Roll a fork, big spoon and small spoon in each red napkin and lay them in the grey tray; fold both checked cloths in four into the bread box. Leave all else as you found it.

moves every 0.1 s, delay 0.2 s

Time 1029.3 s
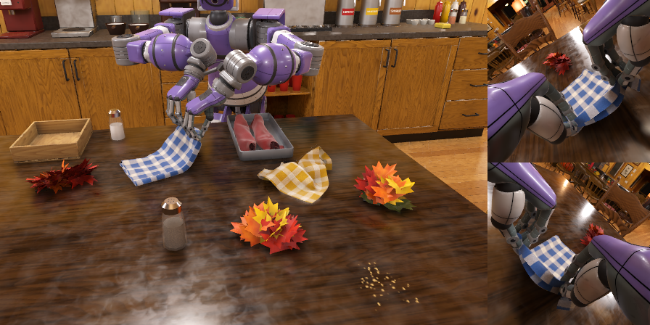C526 R453601524501600492431495428000t516542622i521556625m504558624r488553621e402557578 L466601500493600505596505529001t516458623i521444625m504441625r487447621e549560552

R491475495 L491475495
R491474495 L491474494
R491474494 L490475495
R490474494 L490474494
R490473494e497479504 L490473494
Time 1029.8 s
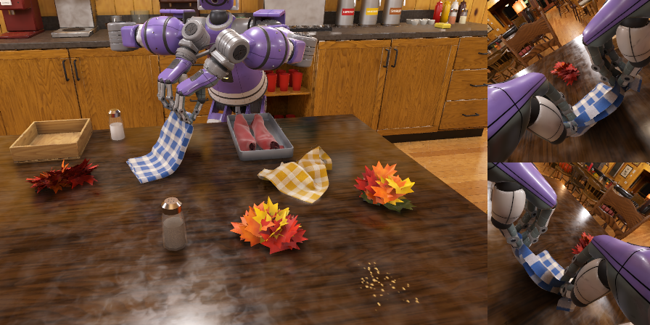C526 R448587521501600492431495428000t516542622i521556625m504558624r488553621e399547580 L461588498493600505596505529001t516458623i521444625m504441625r487447621e542553550

R490474494 L490474495
R491474494e498477506 L490474495
R492474495 L491474494
R492472495499500500500 L491473495
R493473496499500501500 L493473496e484481502
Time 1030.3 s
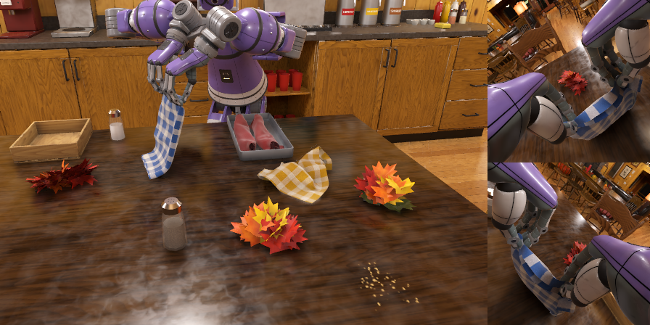C526 R443573518501600492431495428000t516542622i521556625m504557624r488553621e397537582 L456574495493600505596505529001t516458623i521444625m504441625r487447621e533546548

R494473496 L494473497499500501500
R496472497499500502500 L495472497499500502500
R497473498499500502500 L496473498499500502500
R497475498498500502500 L497475498499500502500
R498478498 L498478498499500502500
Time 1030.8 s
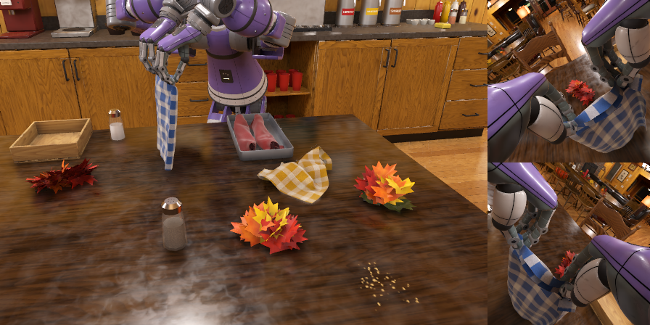C526 R439559516499600491431492428000t516542622i521556625m504557624r488553621e398529584 L453559493491600504596507529001t516458623i521444625m504441625r487447621e524538549

R499485499499500501500 L498485499499500501500
R499490499 L498491499
R499496500500500501500 L499496500
hold
R500500500
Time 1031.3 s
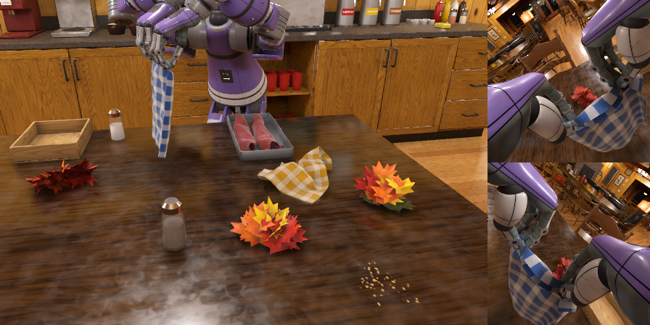C526 R438550515497599489431490428000t516542622i521556625m504557624r488553621e400525584 L451551492489599503595509529001t516458623i521443625m504441625r487447621e520533551

hold
hold
hold
hold
hold
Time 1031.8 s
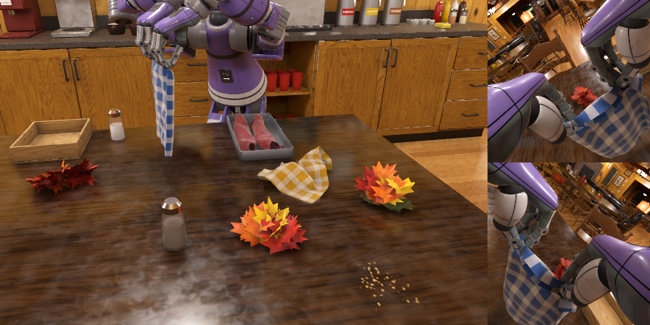C526 R438550515496599489432490428000t516542622i521556625m504557624r488553621e400525584 L451550492489599503595509529001t516458623i521443625m504441625r487447621e520532551

hold
hold
hold
hold
R501498502 L501498501
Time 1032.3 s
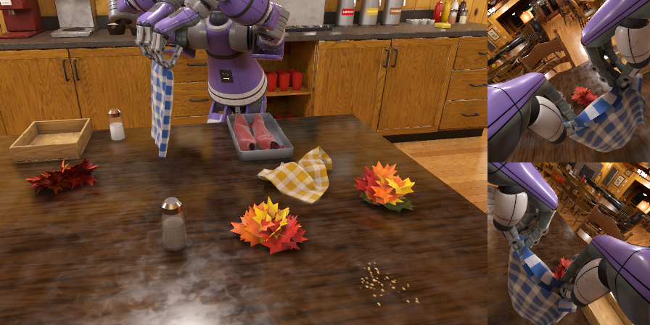C526 R438550515496599489432490428000t516542622i521556625m504557624r488553621e400525584 L451551492489599503595509529001t516458623i521443625m504441625r487447621e520532551

R502495504e500495502 L502495504
R504490508e501491503 L504490508
R506487511e501490504 L506486511500499501500
R508483514 L508483514
R509481516500499500500 L509480516
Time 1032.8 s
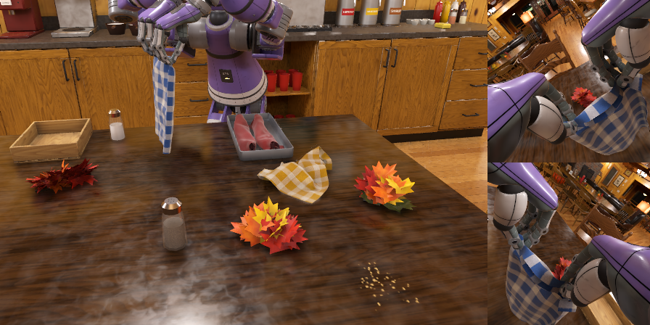C526 R440547517496599489431490428000t516542622i521556625m504557624r488553621e401523585 L453548495489599503595510529001t516458623i521443625m504441625r487447621e522532551

R509480517e503483508 L510479517
R508480517e504479510 L510479516500500501500
R508479517e504482509 L510480516
R509480516500500500500e505485507 L509480516
R508482515 L508482515500500500500
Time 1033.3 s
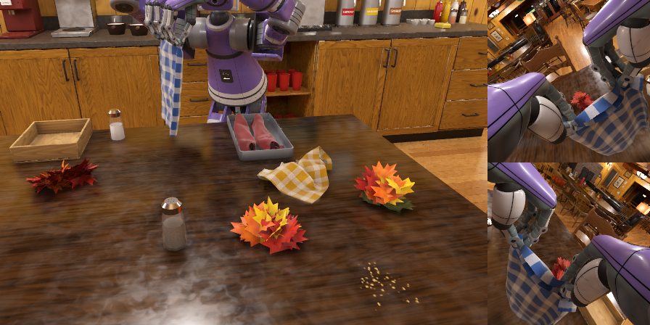C526 R444538525497599489432489427000t516542622i521556625m504557624r488553621e402515588 L457538502488599502595511529001t516458623i521443625m504441625r487447621e531529552

R507485513 L507484513
R505489509 L505489509
R503493505 L503493505
R501497502 L501497503
hold
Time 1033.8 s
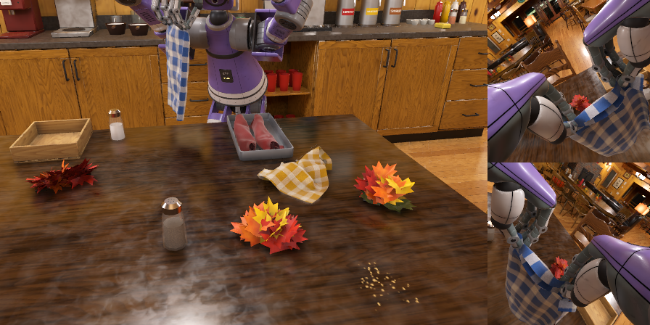C526 R448529532497599489432489427000t516542622i521556625m504557624r488553621e404509591 L461529509488599502595511530001t516458623i521443625m504441625r487447621e536525554

L500500500
Le502498502
hold
hold
hold
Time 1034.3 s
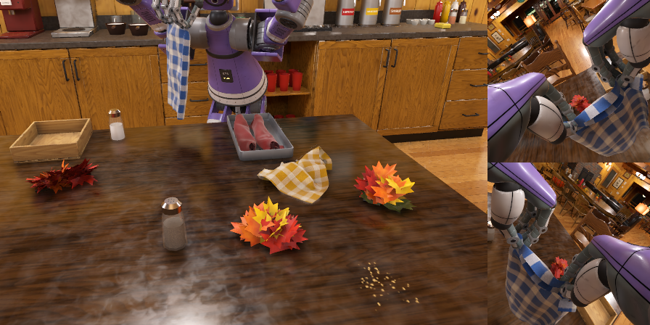C526 R448529533497599489432489427000t516542622i521556625m504557624r488553621e405509591 L462529510488599502595511529001t516458623i521443625m504441625r487447621e537524554

hold
hold
B500499500
B502496496
B504491491
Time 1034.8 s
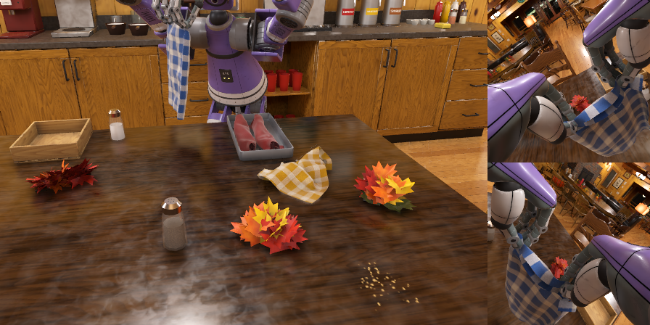C526 R448529533497599489432489427000t516542622i521556625m504557624r488553621e405509591 L462529510488599502595511529001t516458623i521443625m504441625r487447621e537524554

L498500499500500500500 B507486484
B510480478
B512475472
B514470468
B516467465
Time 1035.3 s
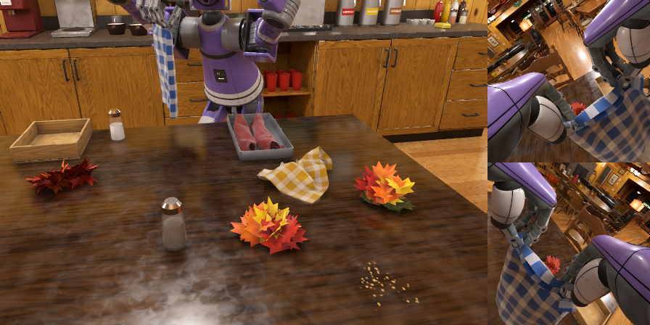C526 R434529533496599489428489431000t516542622i521556625m504557624r488553621e396509594 L447529510487599503596512524001t516458623i521443625m504441625r487447621e527524551

B517464462
B517462460
B517462459
B517463460
B516465462
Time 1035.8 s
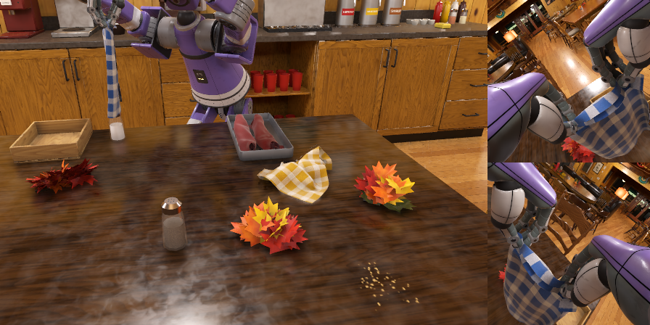C526 R401529537495599490421489440000t516542622i521556625m504557624r488553621e368509603 L410529512488599504599511513001t516458623i521443625m504441625r487447621e492524543

L501500500 B515468465
B513471468
B511475473
B509480478
R501499500 B507486485
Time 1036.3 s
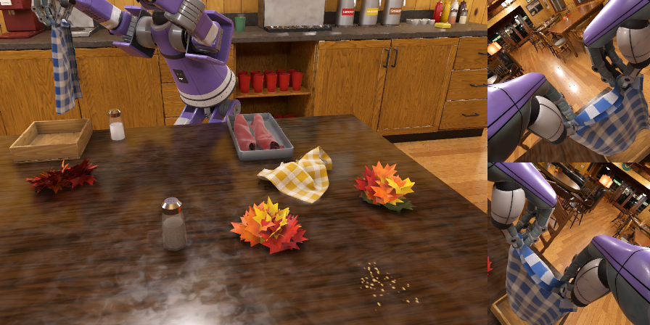C526 R363529548493599490413490452000t516542622i521556625m504557624r488553621e342509616 L369529522489599506599511498001t516458623i521443625m504441625r487447621e457524540

B504492492
hold
hold
hold
hold
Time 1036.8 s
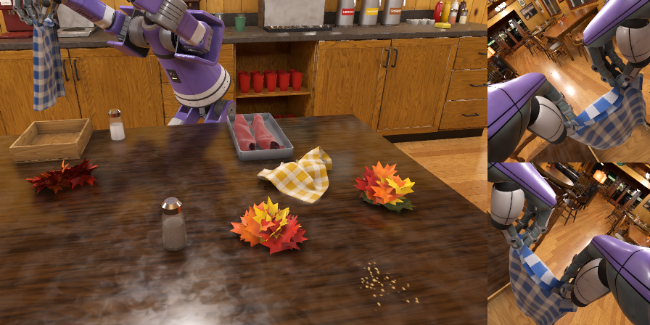C526 R353529552493599491411490456000t516542622i521556625m504557624r488553621e333509622 L358529526489599506599511494001t516458623i521443625m504441625r487447621e444524541

hold
hold
hold
hold
hold
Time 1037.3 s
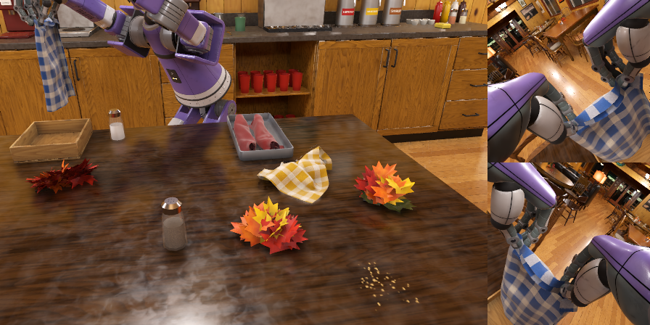C526 R353529552493599491411489456000t516542622i521556625m504557624r488553621e333509622 L358529525489599506599511494001t517458623i521443625m504441625r487447621e444524541

hold
hold
hold
hold
hold
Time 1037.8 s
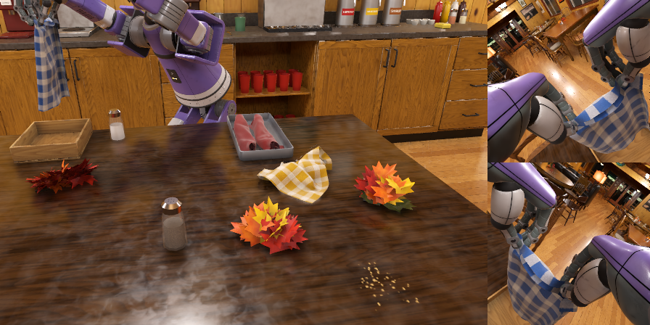C526 R353529552493599491411489456000t516542622i521556625m504557624r488553621e333509622 L358529525489599506599511494001t517458623i521443625m504441625r487447621e444524541

hold
hold
hold
hold
hold
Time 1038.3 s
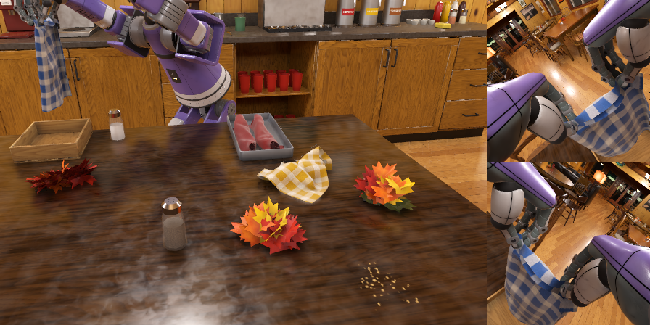C526 R353529552493599491411489456000t516542622i521556625m504557624r488553621e333509622 L358529525489599506599511494001t517458623i521443625m504441625r487447621e444524541

hold
R501503500 L501503500
R502506500 L501506500
R503511500500500499500 L503512500500500499500
R503516501 L504516501
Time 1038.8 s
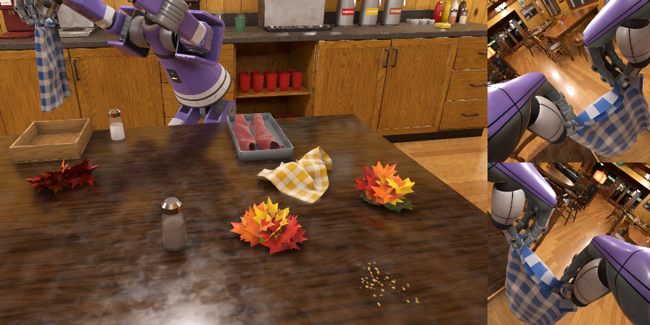C526 R353529552493599491411489456000t516542622i521556625m504557624r488553621e333509622 L358530526489599506599511494001t517458623i521443625m504441625r487447621e445524541

R505521501500500498500e496503501 L505520501501500498500
R506524501e497501502 L506523501501500498500
R507524501501500498500e497503501 L506525501500500498500
R506524501501500498500 L506525500500500498500
R506523501500500498500 L505523500501500498500
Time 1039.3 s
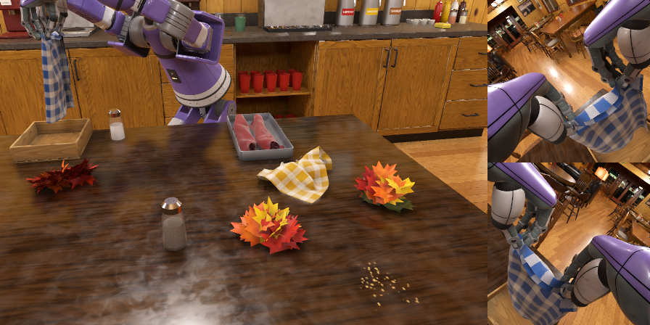C526 R356539552495599490411491456000t516542622i521556625m504557624r488553621e331511622 L361539526492599507599509495001t516458623i521443625m504441625r487447621e449529538

R506522500 L506522501
R506521501500500499500 L507521502
R507519501 L507519501
R506518501 L506517501500500499500e512507499
R505517501 L505517501e509504499
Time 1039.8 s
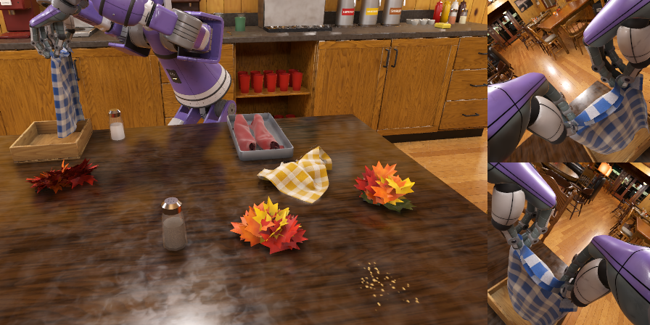C526 R359551553498600491411494456000t516542622i521556625m504557624r488553621e329516620 L364551526494600507600507495001t516458623i521443625m504441625r487447621e455536536

R502516501 L502515500
R500515500 L499515500
R495512499 L495513499
R491511498 L491512498
R488510498 L488510498
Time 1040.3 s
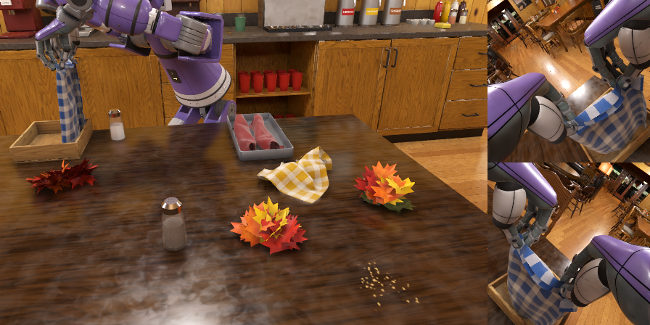C526 R361560553498600491411494456000t516542622i521556625m504557624r488553621e328520618 L365560527495600507600506495001t516458623i521443625m504441625r487447621e459540535

R487510498 L487510498
R486510498e493503506 L487509497
R487509498 L487509497
R487509498 L487510498
R487510497 L487510498
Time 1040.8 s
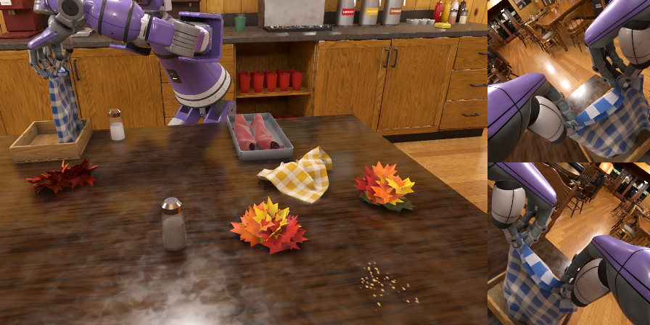C526 R354565552498600491411494456000t516542622i521556625m504557624r488553621e325523620 L359565525495600508600506495001t516458623i521443625m504441625r487447621e454542535

R486510497 L487510498
R487509498 L487509498
R488509498 L487509498
R488510498 L487510498
R488511498 L488511497
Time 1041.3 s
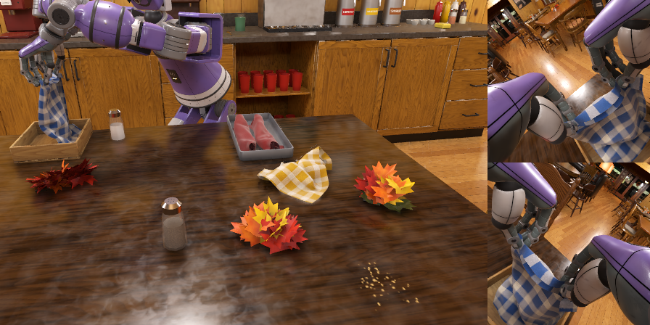C526 R347570551498600491411494456000t516542622i521556625m504557624r488553621e321526622 L352570524495600508600506495001t516458623i521443625m504441625r487447621e447544535

R488511498 L488512498
R488512498 L489512498
R489512498 L489511498
R490512498 L490512498
R489512498 L490512498
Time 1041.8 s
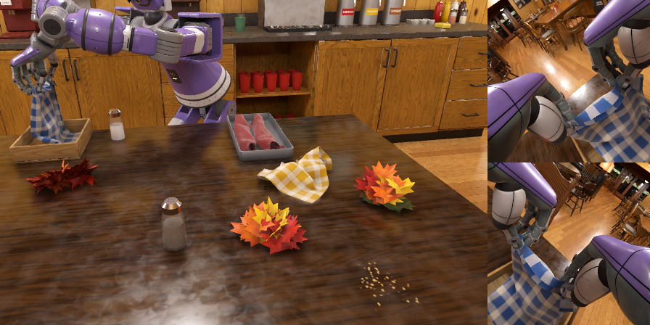C526 R341576550498600491411494456000t516542622i521556625m504557624r488553621e318530624 L346576523495600508600506495001t516458623i521443625m504441625r487447621e441547536

R489512498 L489512498e492502503
R490512498 L489512498
R491510499 L490511499
R492509499 L493510498
R494507499 L495506499
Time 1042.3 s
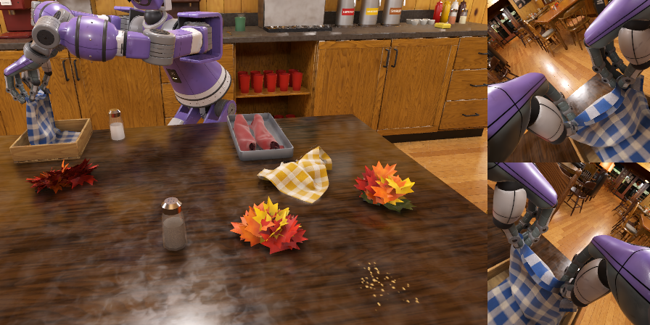C526 R336582549498600491411494456000t516542622i521556625m504557624r488553621e316534626 L340582522495600508600506495001t516458623i521443625m504441625r487447621e436549537

R496504499 L496503499
hold
hold
R500500500 L500500500
hold
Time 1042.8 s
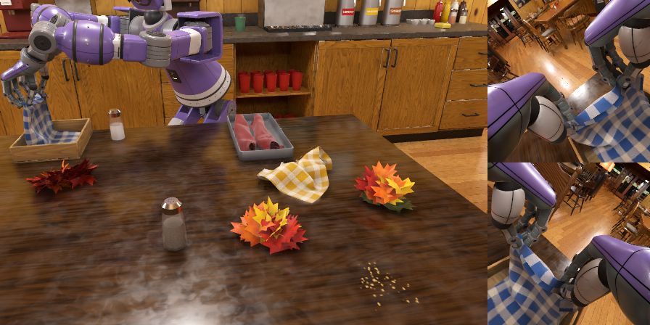C526 R333585548498600491411494456000t516542622i521556625m504557624r488553621e315536627 L338585522495600507600506495001t516458623i521443625m504441625r487447621e433550538

hold
R499501500 L499501500
R498503500 L497503500
R495505499 L495505500
R493507499e499499502 L493507499
R491508499e498500503 L491508498
R490509498 L490510499
R489510498 L490510499
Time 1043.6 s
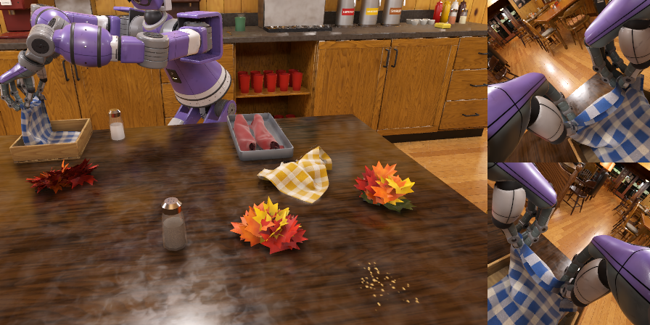C526 R331587548498600491411494456000t516542622i521556625m504557624r488553621e314537627 L335587521495600507600506495001t517458623i521443625m504441625r487447621e431551539

R490510499 L491510498
R493511500 L493510499
R496511500 L495511500
R499511500 L499512500
R502511500 L502511500
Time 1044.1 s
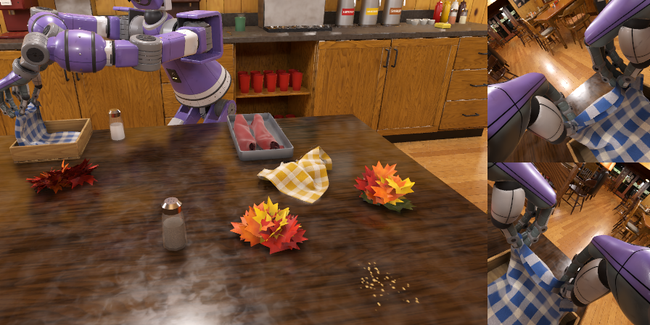C526 R326593547498600491411494456000t516542622i521556625m504557624r488553621e313539629 L331593521495600508600506495001t517458623i521443625m504441625r487447621e425553541

R505510501 L506510500
R508508501 L508508501
R511507502 L510507502
R512507502 L512506502
R512506502 L512506502
